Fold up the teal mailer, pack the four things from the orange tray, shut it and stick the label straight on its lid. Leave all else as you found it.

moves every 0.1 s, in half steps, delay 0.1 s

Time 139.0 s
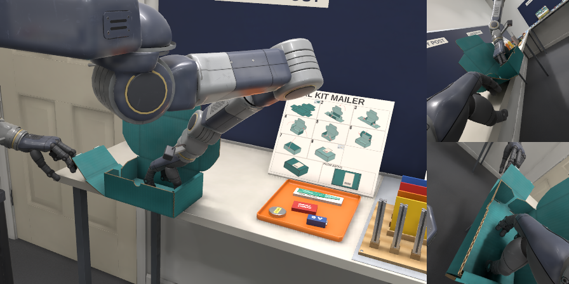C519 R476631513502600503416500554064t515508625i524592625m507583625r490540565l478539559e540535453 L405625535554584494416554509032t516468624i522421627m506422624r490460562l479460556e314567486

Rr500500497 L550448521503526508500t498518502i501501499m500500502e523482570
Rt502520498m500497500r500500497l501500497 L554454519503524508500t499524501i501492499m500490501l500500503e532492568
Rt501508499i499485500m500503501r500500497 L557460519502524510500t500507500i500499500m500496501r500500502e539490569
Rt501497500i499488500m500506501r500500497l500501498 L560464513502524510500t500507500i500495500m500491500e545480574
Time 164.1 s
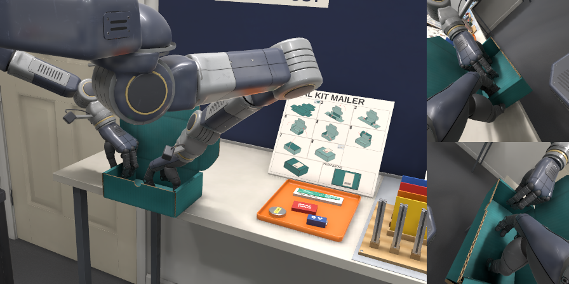C519 R475631514502600503416500555058t515513624i524589625m506583625r490540564l479539558e540535453 L445624530502600499411502546005t517461624i523440624m506441624r490456556l478459551e353541535

L501486499t500499500i499500500m500500499
L501486499501500501500t500501500i500499500m500499500
L501492499t500505499i500496500m500496500
L501494499t499514500i501490501m500489502r500502504l500501501
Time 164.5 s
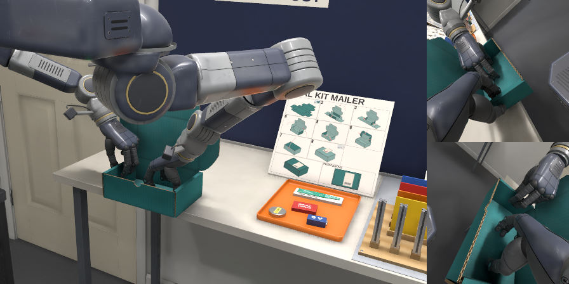C519 R475631514502600503416500555058t515513624i524589625m506583625r490540564l479539558e540535453 L445622530500600500411500546011t516464624i523438624m506439623r490456556l478459551e354538535

L500494500t499509500i501494501m500494502r500501504l501502505
L501496501t499509501i501492501m500493502r500501504l501501504
L503498500i500497500m500498500r500500504l501501506
Lm500498500r500500502e503494503
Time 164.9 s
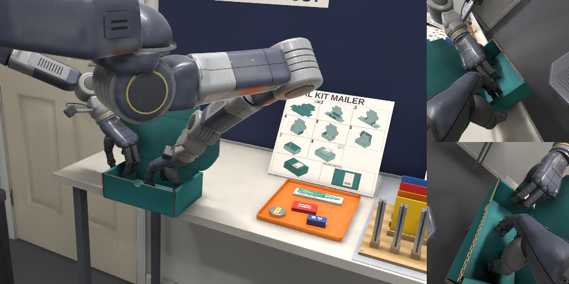C519 R475631514502600503416500555058t515513624i524589625m506583625r490540564l479539558e540534453 L445620530500600500411500546032t515476625i524429625m506429625r490458561l478460556e354537535

L501500499r500502504l500501504
Ll500500502
Lr500501503
hold
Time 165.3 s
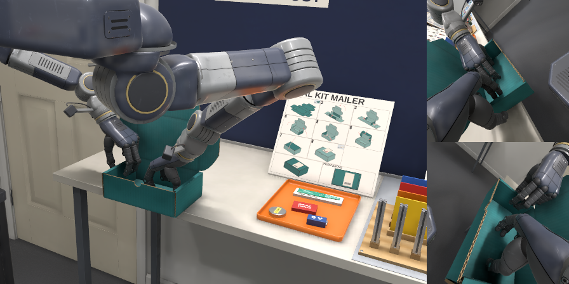C519 R475631514502600503416500555058t515513624i524589625m506583625r490540564l479539558e540534453 L445620530500600500411500546033t515477625i523429625m506429625r490460565l478461559e354536535

Lr500500501
L501502499
hold
L501502499
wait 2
L499474493500496500500t500501500m500499501
L493450487499488501500t500502500i500498501m500498501
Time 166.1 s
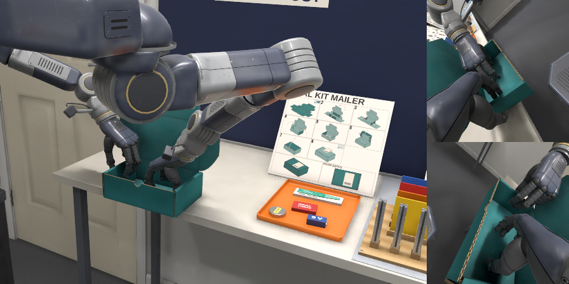C519 R475631514502600503416500555058t515513624i524589625m506583625r490540564l479539558e540534453 L445621530500600500411500546033t515477625i523429625m506429625r490460566l478461559e354537535

L484450490496480501500m500498500e474450486
L476462499492474500500t500503499i500498500m500498499e466460481
L468478507486470500500t500502500e460480478
L465492513483466500500t500502500i500498500m500498500e459494476
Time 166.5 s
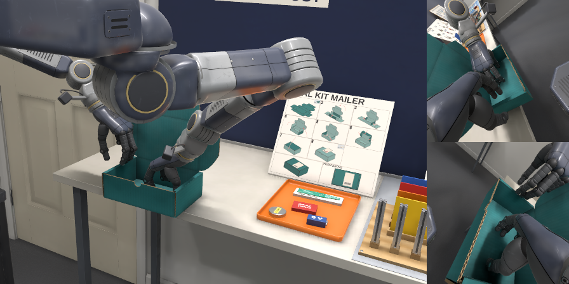C519 R475631514502600503416500555058t515513624i524589625m506583625r490540564l479539558e540534453 L440610528500600495405502530038t515480624i523427625m506427625r490460566l478461559e346526531

L463498517483466500500e462498476
L463498517483466500500t500502500i500498500m500498500
L463496517484466502500
L465496516484466502500t500502500i500498500m500498500
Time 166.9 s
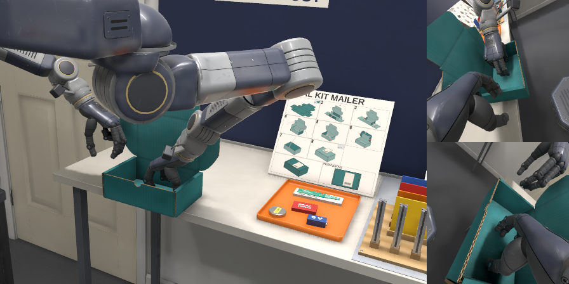C519 R475631514502600503416500555058t515513624i524589625m506583625r490540564l479539558e540535453 L432609532503598482400504503042t515482624i523424625m506425625r490460566l478461559e337526525

L465496516483466500500
L465496516483466500500t500502500i500498500m500498500e470492473
L468498516484468499500e474492475
L475498517484468496500
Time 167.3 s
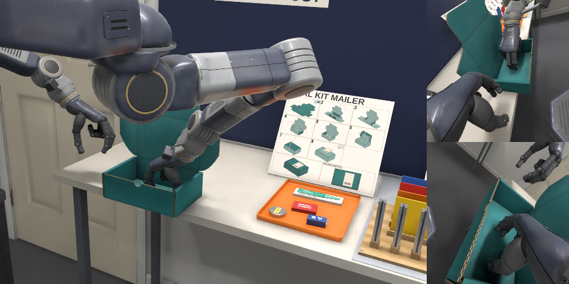C519 R475631514502600503416500555058t515513624i524589625m506583625r490540564l479539558e540535453 L424608535509595471403502477046t515484624i523422625m506423625r490460566l478461559e330524519

L486496523483468495500
L495494526483470492500e474532481
L500494525483472489500
L505496527483470486500
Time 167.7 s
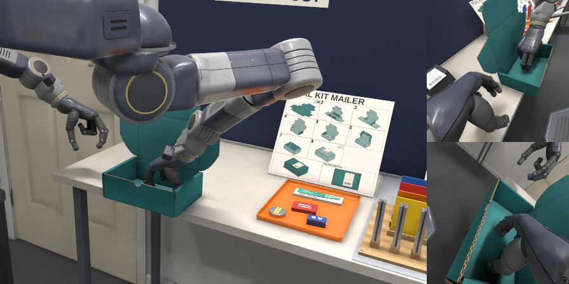C519 R475631514502600503416500555058t515513624i524589625m506583625r490540564l479539558e540535453 L421607539520591464410502456047t514484624i523422625m506422625r490460566l478461559e325528516

L509496525481470485500e486544486
L507496527483470486500e484542485
L507494527483472486500
L507494527483472486500e493536487
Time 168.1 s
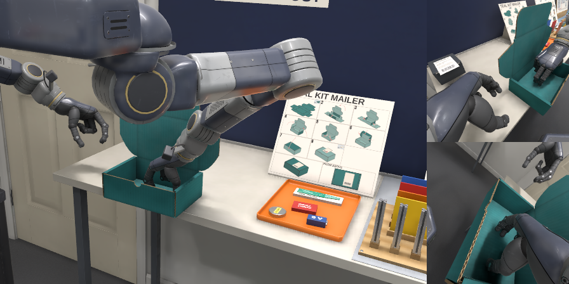C519 R475631514502600503416500555058t515513624i524589625m506583625r490540564l479539558e540535453 L423605545539582458423504437047t514484624i523422625m506422625r490460566l478461559e322537513

L510496527483470486500e490536485
L513496527484470485500
L524496535487472487500
L540494545490474490500
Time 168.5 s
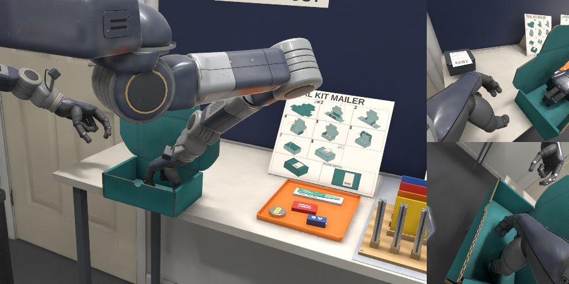C519 R475631514502600503416500555058t515513624i524589625m506583625r490540564l479539558e540535453 L425604552557571458439502421047t514484624i523422625m506422625r490460566l478461559e320544510

L557496550493476490500e532512536
L566496550496480493500e544510546
L568496525499488496500e546490548
L564496495500494497500e537474539
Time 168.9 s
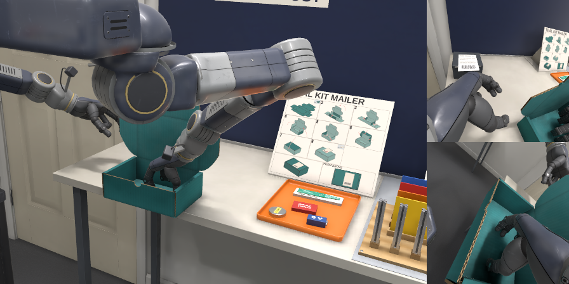C519 R475631514502600503416500555058t515513624i524589625m506583625r490540564l479539558e540535453 L437602563569564465454500411047t514484624i523422625m506422625r490460566l478461559e327547518

L543498467500496500500e520468522
L522500449e506466508
L508500438
L505500432t501501500
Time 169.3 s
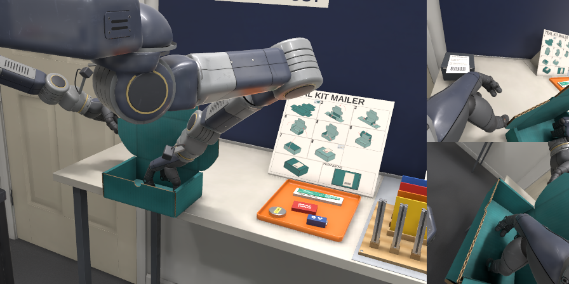C519 R475631514502600503416500555058t515513624i524589625m506583625r490540564l479539558e540534453 L446602557570563467458500409047t514484624i523422625m506422625r490460566l478461559e333540523

L519500435t502502500
L539500443
L560500461t504506501
L571500482t505506501
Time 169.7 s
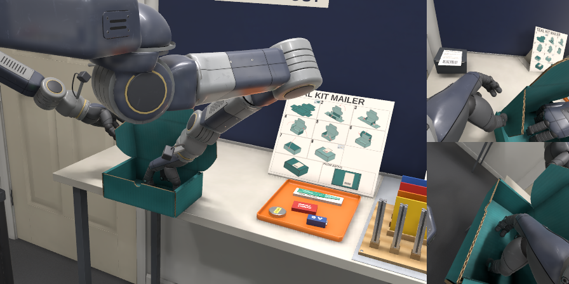C519 R475631514502600503416500555058t515512624i524588625m506583625r490540564l479539558e540535453 L451602543570563467458500409044t512482624i523422625m506422625r490460566l478461559e341529529

L565500508t505505500
L557500528t504502500
L539500529
L519500524t502498500
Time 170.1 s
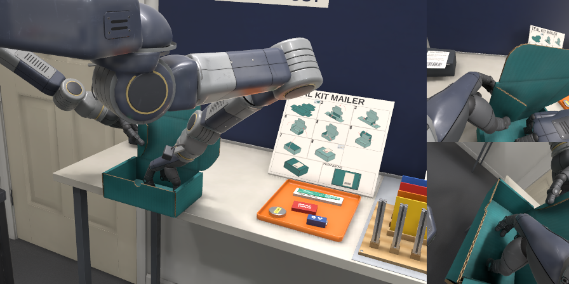C519 R475631514502600503416500555058t515513624i524589625m506583625r490540564l479539558e540535453 L463602545570563466457499410052t516489624i523422625m506422625r490460566l478461559e352527534

L507500515t502496500
hold
Lt501494500
Lt501493500
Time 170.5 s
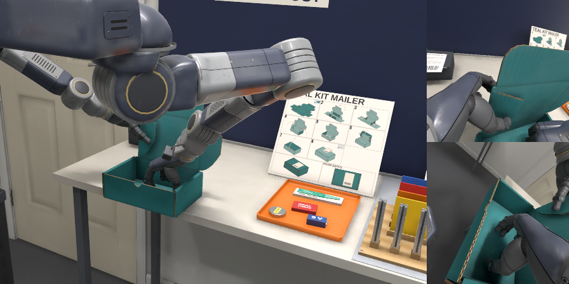C519 R475631514502600503416500555058t515513624i524589625m506583625r490540564l479539558e540535453 L465602548570563467457499410052t517489624i523422625m506422625r490460566l478461559e354528535

Lt500493500
Lt500493500
hold
Lt500494500
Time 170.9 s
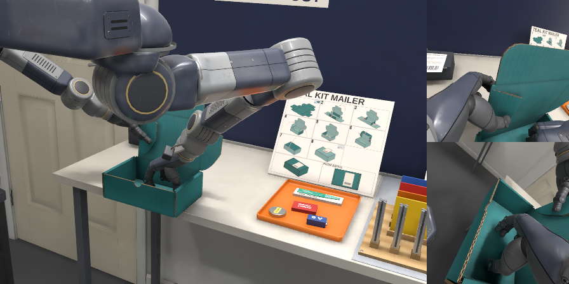C519 R475631514502600503416500555058t515513624i524589625m506583625r490540564l479539558e540535453 L465602548570563467457500410049t516486625i523422625m506422625r490460566l478461559e354528535

hold
Lt499495499
hold
hold
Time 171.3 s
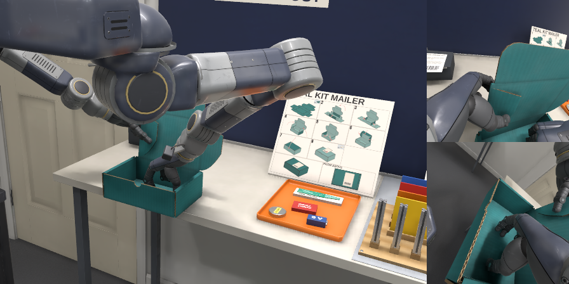C519 R475631514502600503416500555058t515513624i524589625m506583625r490540564l479539558e540535453 L465602548570563467458500409047t515485624i523422625m506422625r490460566l478461559e354528535

hold
Lt499496500
Lt499497500
hold
hold
Lt499497499
hold
hold
Lt499497500
hold
hold
Lt498497500
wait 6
Lt499497499
hold
hold
L499500496
L494500486
L481500476t500498500
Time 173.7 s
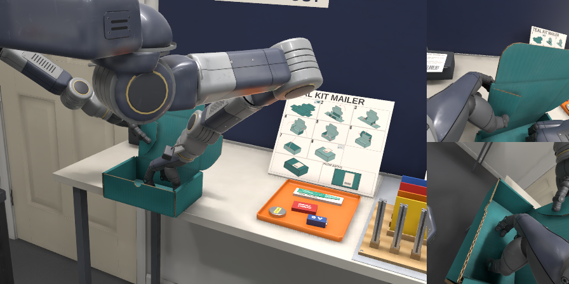C519 R475631514502600503416500555058t515513624i524589625m506583625r490540564l479539558e540535453 L465602547570563467458500409047t514484624i523422625m506422625r490460566l478461559e354527535

L463500469
L446502478
L435502495t500500501
L434500508t500501501
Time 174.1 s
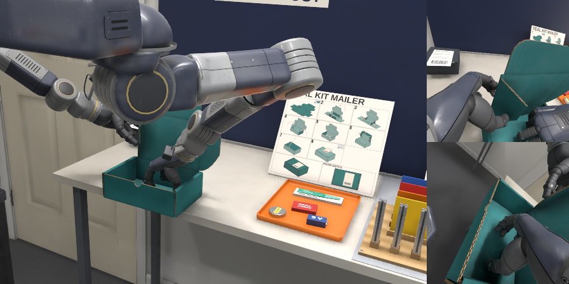C519 R475631514502600503416500555058t515513624i524589625m506583625r490540564l479539558e540534453 L453602543570563467458500409045t515483624i523422625m506422625r490460566l478461559e341529529

L442500516t500502500
L462502513
L486502506
hold
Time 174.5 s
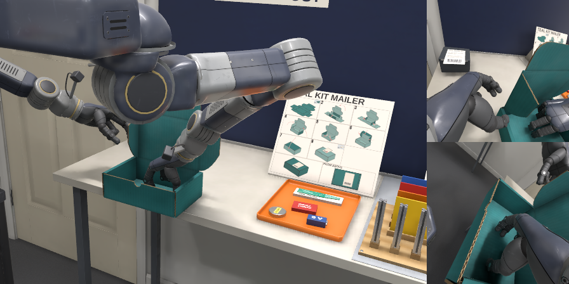C519 R475631514502600503416500555058t515513624i524589625m506583625r490540564l479539558e540535453 L443602545570563467457500409047t514484624i523422625m506422625r490460566l478461559e330535521

hold
hold
hold
L503498500
hold
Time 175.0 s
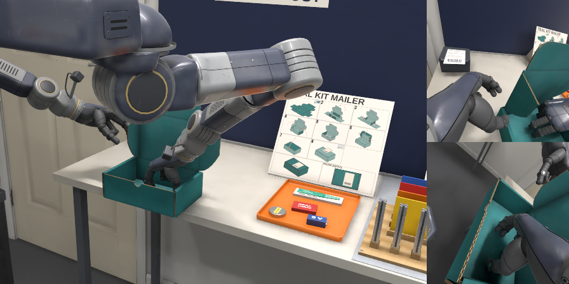C519 R475631514502600503416500555058t515513624i524589625m506583625r490540564l479539558e540535453 L444602545570563467457500409047t514485624i523422625m506422625r490460566l478461559e330535521

L504500499
hold
hold
R511516491 L494502483503508503500t501501500i500499500m500499500
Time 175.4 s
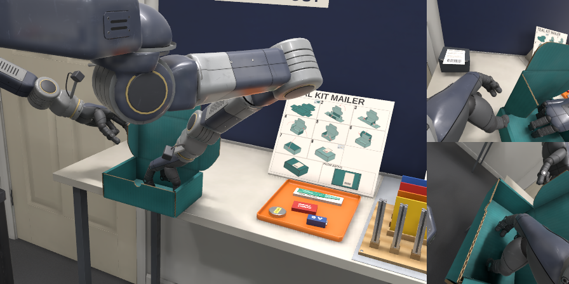C519 R475631514502600503416500555058t515513624i524589625m506583625r490540564l479539558e540535453 L444602545570563467457500409047t514485624i523422625m506422625r490460566l478461559e330535521

R510504490 L485502466506518506500t501502500i500498500m500498500
R508486491 L480502452509526508500m500498500e476510476
R506470494t500498500m500501500r500500502l500500501 L477502441510532513500t500503500i500497500m500497500e477504478
R501464499 L474502435510534513500e481504479
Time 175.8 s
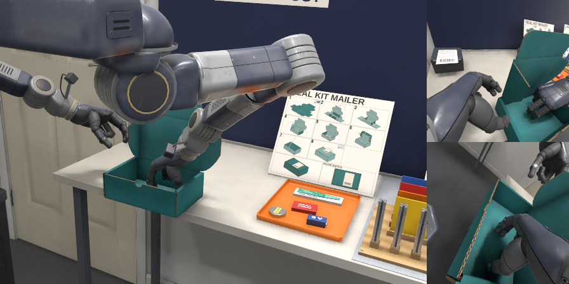C519 R477628513503600502416502554058t515511624i524584626m506583625r490540564l479539558e540533453 L440603538561568460444502417051t515486624i523420625m506420625r490460566l478461559e326536518

R501468499 L472504434510534513500t500503500i500497500m500497500e483502480
R503464500500498500500 L474504435510536510500e484498485
R507458501500496500500i500501500 L477504438510534510500t500502500i500498500m500498500e491492489
R509456503 L482506441511534511500e497492497
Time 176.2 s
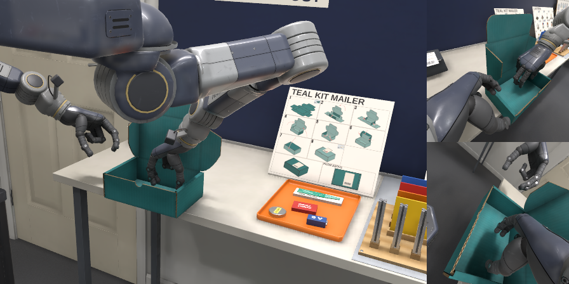C519 R478619513504600502415502553059t515509624i524584626m506584625r490540566l478539559e541526450 L433604522541577452422502437057t515489624i523417625m506417625r490460566l478461559e321535512

R509458503500498500500 L488506444511534511500t500502500i500498500m500498500e507492507
R510462498500500500500 L499506455514532508500e516490518
R514468494500504500500 L512506464516532504500t500502500i500498500m500498500e523494528
R521478490499508501500 L525508471518532501500
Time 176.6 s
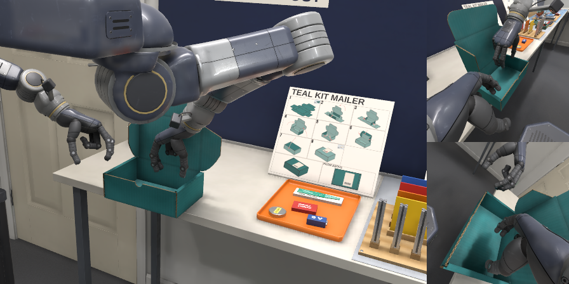C519 R480611513504600502415502553060t515509624i524584626m506584625r490540566l478539559e541522447 L431606512525584452410503457061t515491624i523415625m506415625r490460566l478461559e323533514

R525488486499512501500 L532510476520532500500t500502500i500498500m500498500
R527492481499514501500 L534508477520532500500
R525494483501514501500 L531508480518530501500
R515498487501510501500e512518473 L518504487511518500500
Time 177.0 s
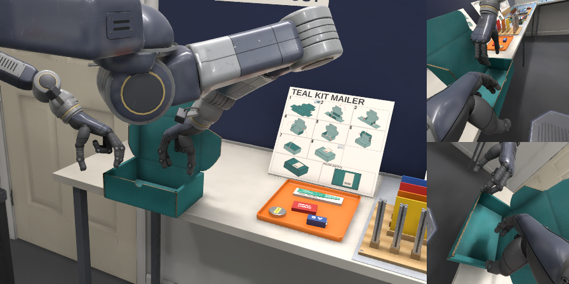C519 R485608511503600501421502561060t515509624i524584626m506584625r490540566l478539559e543519441 L437608507514591460402507481064t515493624i523413625m506413625r490460566l478461559e331533522

Re514540483
Re513550487
Re511552486 L499502499500500500500t500501500i500499500m500499500
R510498493500506500500e510542476 L511504491506510500500
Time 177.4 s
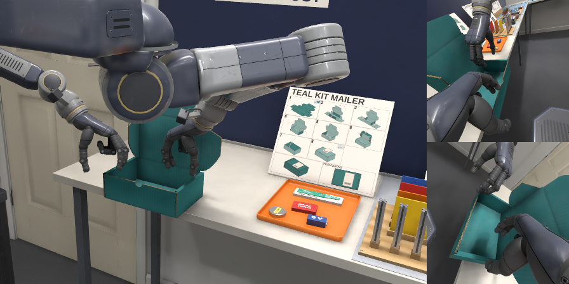C519 R486608510503600501422501563060t515509624i524584626m506584625r490540566l478539559e546525435 L439608506512592463401508486065t515493624i523413625m506413625r490460566l478461559e335533525

R522496486500512500500e509518465 L525506483514524500500t500502500i500499500m500498500
R528494480500514500500 L532508478520530500500i500499500
R528494480500516500500 L534508477521532501500t500502500i500498500m500498500e563488536
R528494480499516501500 L532510476520532500500e565486533
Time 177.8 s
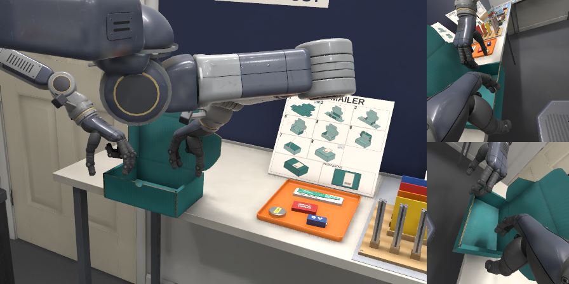C519 R492607506503600501430501571060t515509624i524584626m506584625r490540566l478539559e548529426 L445610503505596473401508509068t515495624i524411625m506411625r490460566l478461559e346532532

R528494480499516501500 L531510477520532500500t500502500i500498500m500498500
R527494481501516501500 L531510477520532500500m500499500
R527494481501516501500 L531508477520532500500t500502500i500498500m500499500
R527494481499516501500 L531508477520530500500i500499500m500499500
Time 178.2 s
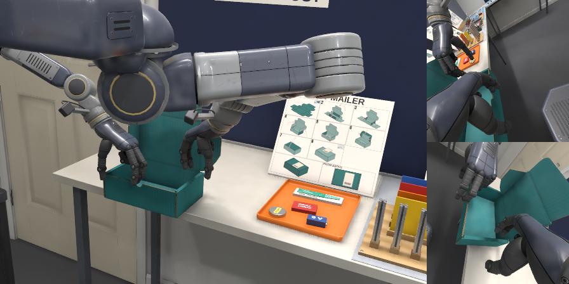C519 R498606503501600501438500578060t515509624i524584626m506584625r490540566l478539559e548527420 L451613498501599485405505531072t515496624i524410625m506409625r490460566l478461559e358530536

R527494481499516501500 L531510477518530498500t500502500i500499500
R528496483500518500500e497482475 L527526490516524498500t500501500e554514508
R527496487500520500500e496478479 L524544507511516500500e543528508
R525496494500522500500e497486483 L520538522506510500500e521538504
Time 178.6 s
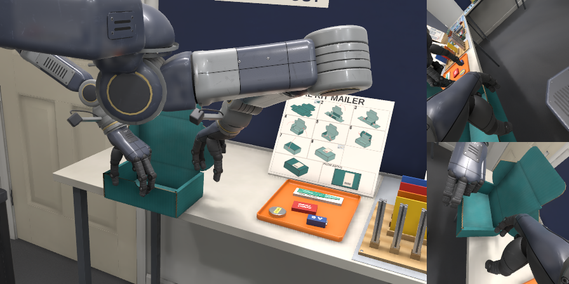C519 R504605499501600500449500586060t515509624i524584626m506584625r490540566l478539559e547524413 L458617496500600499413500550074t515498624i524409625m507409625r490460566l478461559e371530539

R525496500500528500500e497494489 L516522535e501538501
R524496507500532500500e500502492 L515508539e494530500
R523498511500536500500e500504500 L516502538e497526497
R524500512500538500500 L516500538e501522499
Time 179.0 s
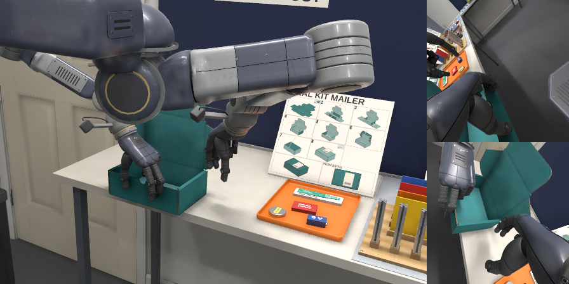C519 R511605500500600500473500596060t515509624i524584626m506584625r490540566l478539559e547522409 L463622505500600500415500553074t515498624i524409625m507409625r490460566l478461559e374539540

R526500514500538500500 L516500538e504522499
R526498514500538500500 L516500538500502500500e506516500
R526498514500538500500 L517498537
R526498514501538499500 L517498537
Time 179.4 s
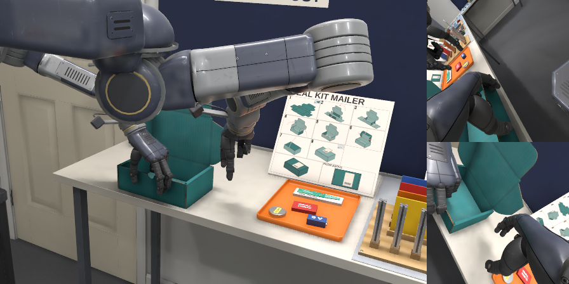C519 R517605503500600500502500600060t515509624i524584626m506584625r490540566l478539559e547523411 L467622514500600500416500554074t515498624i524409625m507409625r490460566l478461559e375543539

R526498514501538499500 L516498538
R524498512500536500500 L516500538
R524500512500536500500 L515500537
R514500508500524500500 L510498524
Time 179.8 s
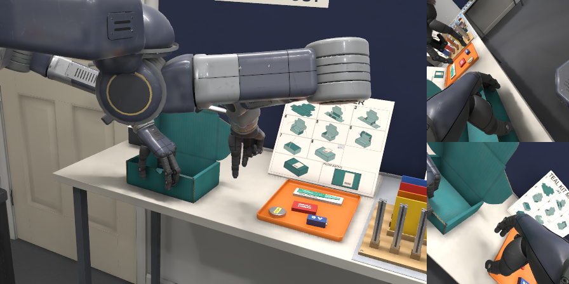C519 R523605506500600500527500596060t515509624i524584626m506584625r490540566l478539559e548527412 L471622521500600500416500554074t515498624i524409625m507409625r490460566l478461559e377546539

hold
R499498499
hold
hold
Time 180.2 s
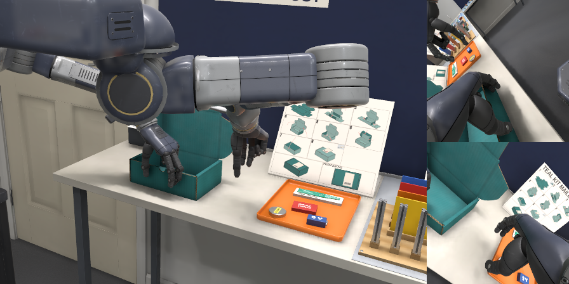C519 R524605507500600500534500594060t515509624i524584626m506584625r490540566l478539559e548529414 L472622523500600500416500554074t515498624i524409625m507409625r490460566l478461559e378547539

hold
R499498499500502500500 L497500500
L494498500
hold
hold
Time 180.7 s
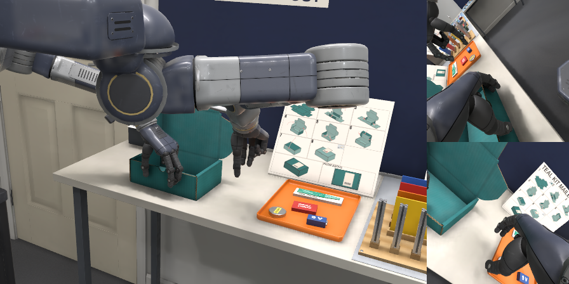C519 R524605507500600500534500594060t515509624i524584626m506584625r490540566l478539559e548529414 L471622524500600500416500554074t515498624i524409625m507409625r490460566l478461559e377547539

hold
R500500500501504499500 L490476490500498500500e493480501
R504500501501506499500 L480456483500494500500t500499500e480458503
R501498499500504500500 L469464495501482499500t500494500i500502500m500503500r500500499e463456500
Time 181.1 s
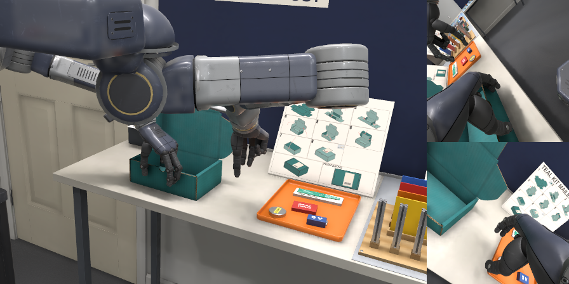C519 R524605507500600500536500593060t515509624i524584626m506584625r490540566l478539559e548530414 L470618522500600500415500553074t515498624i524409625m507409625r490460566l478461559e375542540

R499498499e499492510 L459482510500470497500t500496500i500503500m500504500r501500500e449466498
Re499494510 L454488519500464497500t500493500i500503500r500500499
L454490519500462497500t501484499i500508500m500508499r500500497l501500498
L455490518500462497500t500498500i500501500m500501500r499500500l501500500
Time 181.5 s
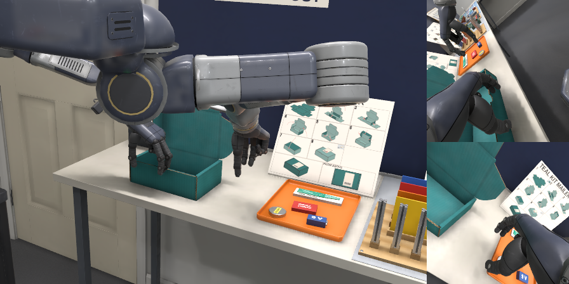C519 R525605507500600500537500593060t515509624i524584626m506584625r490540566l478539559e548529414 L461614525501600500405501531064t515491624i524412625m506413625r490460565l478461559e363533538

L456488519501464496500t500492500i500505500m500506500r500500499l500500499
L455490520501464496500t499505500i500502500m500501501r500500502l500500501e480432483
L458492517500464497500e490434485
L475494509500478500500e483484492
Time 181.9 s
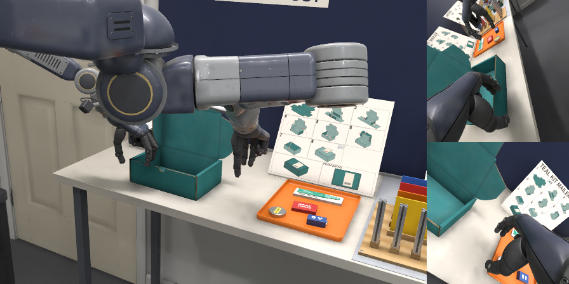C519 R525605507500600500537500593060t515509624i524584626m506584625r490540566l478539559e548529414 L453612529504600501400504507052t515485624i524417626m506418625r490460565l479461559e358522535

Le472534498
Le470554499
Le476556499
L490496502500492500500t500497500i500501500m500501500e466552492
